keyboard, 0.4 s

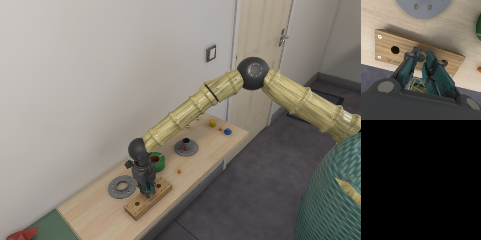R -173 859 674, 0 100 0, 68 0 74, 18. Camera 919, -3 60 80, 100 4 0

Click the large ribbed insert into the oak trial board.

> f14
